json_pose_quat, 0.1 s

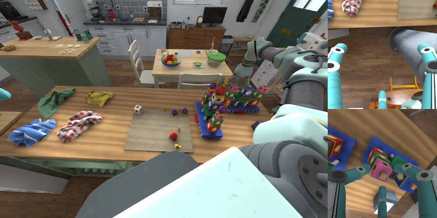R 425 -733 222, 4 -16 -99, -46 -88 13, 55, tips 0 -35 146, 31 17 146, -31 18 147. L 371 258 532, 0 0 -100, 0 -100 0, 142, tips 0 82 147, 71 -41 147, -71 -41 147. Base. Head -26 49. Camera 96 -36 671, 58 -28 -76, -44 -90 0
{"right": {"position": [0.425, -0.733, 0.222], "rotation": [0.074, 0.969, -0.233, 0.036], "gripper": 0.055, "thumb": [0.000, -0.035, 0.146], "index": [0.031, 0.017, 0.146], "middle": [-0.031, 0.018, 0.147]}, "left": {"position": [0.371, 0.258, 0.532], "rotation": [0.000, 1.000, 0.001, -0.001], "gripper": 0.142, "thumb": [0.000, 0.082, 0.147], "index": [0.071, -0.041, 0.147], "middle": [-0.071, -0.041, 0.147]}, "base": [0.000, 0.000, 0.000], "head": [-0.452, 0.862]}

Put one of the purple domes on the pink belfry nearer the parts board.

{"right": {"position": [0.429, -0.712, 0.276], "rotation": [0.076, 0.967, -0.241, 0.034], "index": [0.031, 0.018, 0.147], "middle": [-0.032, 0.018, 0.147]}, "head": [-0.450, 0.862]}
